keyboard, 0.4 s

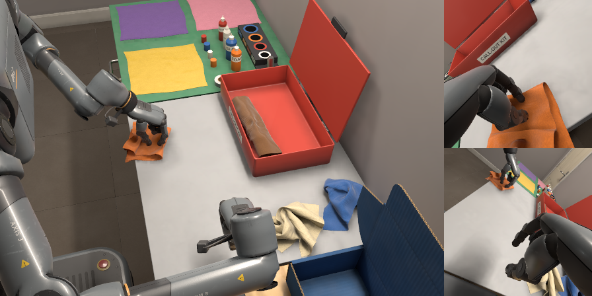R 25 863 576, -1 100 8, -15 -8 99, 20, tips 17 21 124, 26 71 125, 6 44 75, -13 41 66. L -187 952 949, -1 100 -1, -98 -1 -20, 5, tips 17 -32 124, 25 -62 124, 6 -44 75, -13 -40 66. Base. Camera 971, 0 72 69, 100 -1 0

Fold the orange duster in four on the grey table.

L> a8 w12 q11
